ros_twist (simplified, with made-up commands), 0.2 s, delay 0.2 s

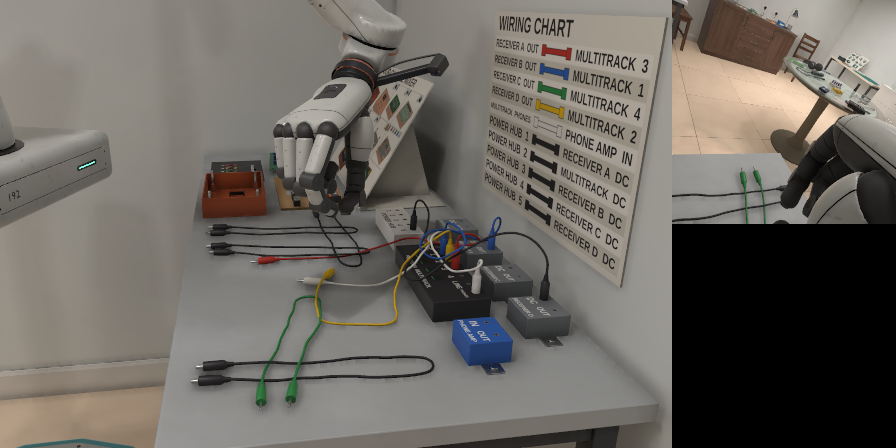R 587 46 155, 6 -25 -97, -36 -91 21, 4, tips 24 48 155, 25 86 157, 9 62 105, -14 57 94, -30 56 84. Base. Camera 748 -704 422, -20 92 -34, 98 21 0

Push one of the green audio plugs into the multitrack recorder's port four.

twist: {linear: {x: -0.029, y: -0.149, z: -0.089}, angular: {x: -0.11, y: -0.32, z: -1.09}}
gripper: {position: 0.004}
thumb: {thumb_x: 0.000, thumb_y: 0.000, thumb_z: 0.000}
index: {index_x: 0.000, index_y: 0.000, index_z: 0.000}
middle: {middle_x: 0.000, middle_y: 0.000, middle_z: 0.000}
ring: {ring_x: 0.000, ring_y: 0.000, ring_z: 0.000}
little: {little_x: 0.000, little_y: 0.000, little_z: 0.000}
cmd_vel: {linear: {x: 0.000, y: 0.000}, angular: {z: 0.00}}
